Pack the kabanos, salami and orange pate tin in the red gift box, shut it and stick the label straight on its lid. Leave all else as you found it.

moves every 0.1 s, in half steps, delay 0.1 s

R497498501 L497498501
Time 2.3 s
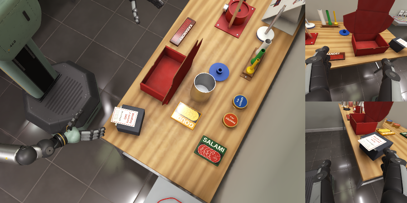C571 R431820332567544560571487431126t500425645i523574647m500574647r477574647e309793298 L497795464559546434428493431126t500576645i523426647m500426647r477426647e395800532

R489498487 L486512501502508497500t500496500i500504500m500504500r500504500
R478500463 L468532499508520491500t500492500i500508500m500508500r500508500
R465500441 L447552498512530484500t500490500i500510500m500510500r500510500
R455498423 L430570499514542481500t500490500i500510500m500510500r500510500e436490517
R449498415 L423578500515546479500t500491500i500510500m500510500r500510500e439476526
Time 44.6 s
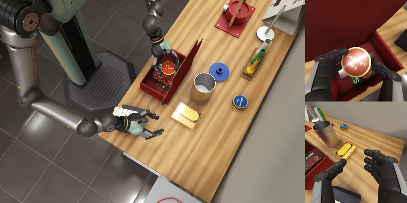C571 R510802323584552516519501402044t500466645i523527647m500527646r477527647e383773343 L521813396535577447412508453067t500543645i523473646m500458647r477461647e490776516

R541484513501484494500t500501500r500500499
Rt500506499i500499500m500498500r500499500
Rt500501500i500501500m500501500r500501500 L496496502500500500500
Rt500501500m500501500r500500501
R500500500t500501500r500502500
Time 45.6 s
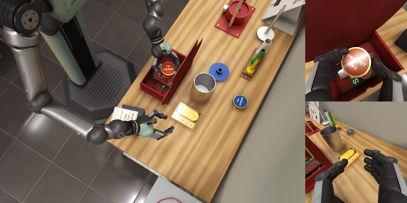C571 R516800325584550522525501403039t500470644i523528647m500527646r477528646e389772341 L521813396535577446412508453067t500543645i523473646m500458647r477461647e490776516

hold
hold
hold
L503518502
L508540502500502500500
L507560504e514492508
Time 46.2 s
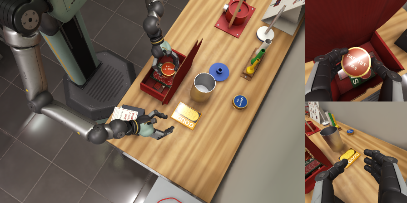C571 R516800325584550522525501403039t500470644i523528647m500527646r477528646e389772341 L522816396535577447412508454067t500543645i523473646m500458647r477461647e491776516

L501572505e510494506
L500560504e503498502
L498540503t500493500m500509500r500503500
L498520503t500498500m500503500r500501500
Lt500501500m500499500r500499500
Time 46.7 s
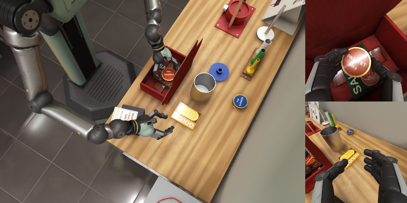C571 R516800325584550522525501403039t500470644i523528647m500527646r477528646e389772341 L523830396535577446411508454068t500543645i523473646m500458647r477461646e492775517

Li500499500
Lt500501500i500498500m500499500r500499500
Lt500501500m500499500r500499500
Lt500503500i500496500m500497500r500496500
Lt500507500i500491500m500494500r500492500
Lt500508500i500486500m500492500r500488500
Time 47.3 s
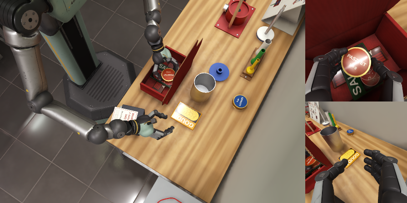C571 R516800325584550522525501403039t500470644i523528647m500527646r477528646e389772341 L523830396535577446411508454074t500546645i523469646m500455647r477459646e492775517

Lt500505500i500485500m500495500r500488500
Lt500501500i500487500m500499500r500490500
Lr500497500
Lm500502500r500502500
Lr500504500
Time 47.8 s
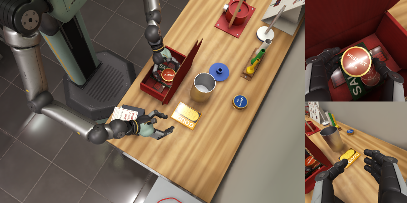C571 R516800325584550522525501403039t500470644i523528647m500527646r477528646e389772341 L523831397535577446411508454084t500551645i523451647m500450647r477447646e492775517

hold
Lr500502500
hold
L499496502
R499496502 L500478500
R501494503 L500456500t500499499i500502500r500502500
L498436499t500495499i500506500m500504499r500506500
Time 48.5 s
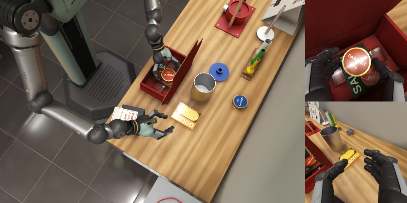C571 R516799325584550522525501403039t500470644i523528647m500527646r477528646e390772341 L523826396535577446411508454082t500551645i523451646m500451647r477450646e492775518

L500426507496500500500t500492500i500509500m500508499r500509500e504496505
R499498502 L511432540483504501500t500490500i500511500m500510500r500511500e502474558
L523450577472506499500t500491500i500511500m500511500r500511500e498446611
L532464601472506499500t500493500i500511500m500511500r500512500
L540474604477508500500t500493500i500506500m500512500r500510500
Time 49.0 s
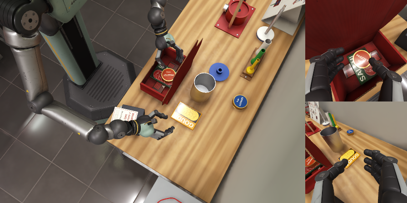C571 R516799325584550522525501403039t500470644i523528647m500527646r477528646e390772341 L528810413532566432410500457056t500539645i523467647m500466646r477467646e492765537

L550480599479508499500t500491500i500505500m500505500r500505500
L557482591482506498500t500495500i500504500m500505500r500504500
L568486584485506498500t500495500
L580488577485506498500t500499500i500501500m500501500r500500501
L590490564486506496500t500496500i500502500m500502500r500502500
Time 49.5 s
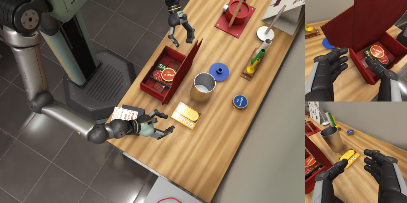C571 R516799325584550522525501403039t500470644i523528647m500527646r477528646e390772341 L544806434528556422407495463043t500533645i523471647m500471646r477472647e494742557

L596492550489508495500t500499500i500501500m500501500r500501500e524476498
L603492535490508496500t500499500
L605490520495510497500t500494499i500503500m500503500r500503500
L602484499499512495500t500499500i500500501m500499500r500499500
L596476481501512494500t500499500i500499500m500499500r500499500
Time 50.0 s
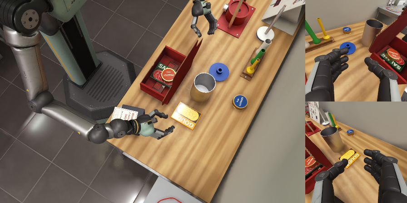C571 R517799325584550522525501403039t500470644i523528647m500527646r477528646e390772341 L572804441523549416404496472038t500529645i523473647m500473646r477473647e502742551

L570474463503512495500i500499500
L542476455506510494500
L519484469
L502494489
L497498501500500500500
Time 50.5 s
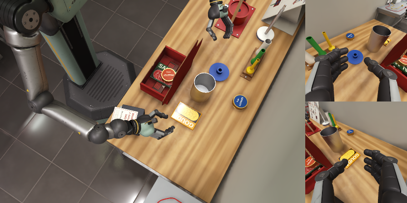C571 R517799325584550522525501403039t500470644i523528647m500527646r477528646e390772341 L584799433518550416402500478039t500529645i523472647m500472646r477472647e511745540

hold
hold
hold
hold
R497498498 L496498500
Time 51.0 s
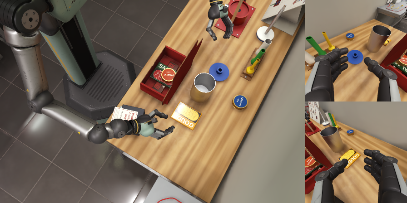C571 R517799325584550522525501403039t500470644i523528647m500527646r477528646e390772341 L584799433518550416402499479039t500529645i523472647m500472646r477472647e511745540

hold
hold
hold
R503500514 L486498489
R508500529 L474498477
R510502541 L465498469
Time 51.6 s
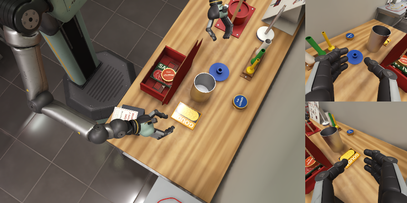C571 R517800327584550522525501403039t500470644i523528647m500527646r477528646e390773342 L581800432518550416402499479039t500529645i523472647m500472646r477472647e510746540

R509500547 L460496469
R499498544 L455498482e492500509
R485500540 L454496498
R472500534 L452496510
R463498534t500499501 L446496512
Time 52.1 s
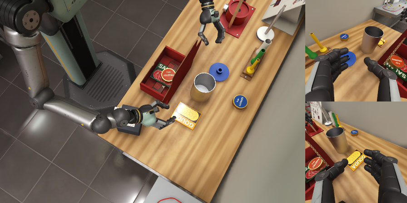C571 R516800338584550522525501403037t500472644i523528647m500527646r477528646e386776347 L570800429518551416402500478037t500527644i523472647m500472646r477472647e507745545

R468498541 L441496501
R475498548t500496501 L441496490t500504501
R485498552500504500500t500496501 L444496480498496499500
R493500554t500496501 L448498473t500504501
R503500553500498500500 L457500467499512502500t500504501
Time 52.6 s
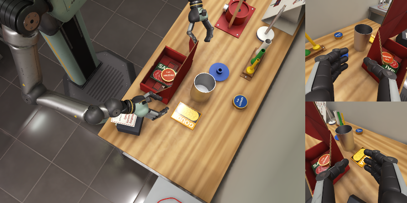C571 R510800349584550522525501403038t500471645i523528647m500527646r477528646e379779354 L557799427519550416402500478039t500529645i523472647m500472646r477472647e502744550

R510500548498488499500 L470500465500530500500
R518498539498468499500t500498500 L482500463500546500500
R523500528500450500500 L489502465502558501500
R524498519503440499500 L492500467502564501500
R520498517501438498500 L493500470500566500500
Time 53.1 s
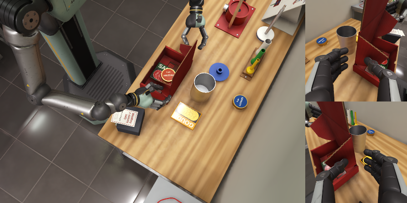C571 R515800360575550543550500414039t500471645i523528647m500527646r477528646e393775344 L551800418487550415401500515040t500529645i523472647m500472646r477472647e514747534

R516496517498440499500e604430425 L490500475499564497500t500503500
R513496517498440499500e611410422 L485496482497562493500
R509496515497440498500e621398436 L478498494493550481500
R505498515494446494500e613404461 L471502506487534471500
R486500519483466478500e527460479 L460512520480518460500t500499500
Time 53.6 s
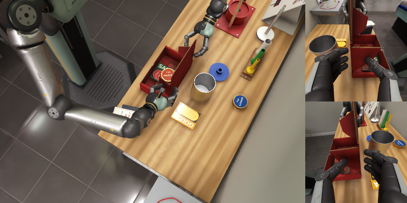C571 R519800365541550577589498454041t500469645i523528647m500527646r477528646e421752328 L546800414450551430423510563042t500532645i523472647m500472646r477472647e528741514

R465506526475486461500e436518489 L450518528473506453500i500502500r500501500
R449516530471498452500t500502500e388544495 L446522530469500448500t500493499i500506499m500503500r500503500
R451520526470502449500 L448526527468500445500t500488497i500509498m500506499r500506499
R458528523471502447500t500502499 L456536522466500444500t500486497i500510498m500506499r500506499e443500578
R465532523471502447500t500502499 L464542520467498447500t500493498i500508498m500503499r500503499
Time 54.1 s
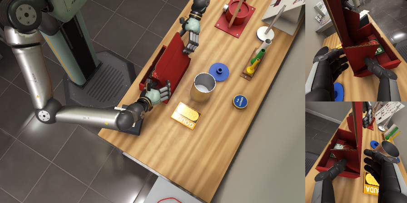C571 R509804371552552568584455470041t500468645i523528647m500527646r477528646e395760327 L535806420469549419443559557033t500526644i523471647m500475646r477476646e513743539

R466538521470502449500t500503499 L478536524476498459500t500497500i500508499m500503500r500502500
R468538518469500451500 L497522528486498477500t500501500i500507499m500502500
R477528511472492469500t500503500 L519504535492498490500t500502501m500501500r500499501
R486514503474484496500 L531490542494496499500t500502501i500504500
R496504500484486507500 L524456541498488503500t500504501i500499500m500498500r500497500
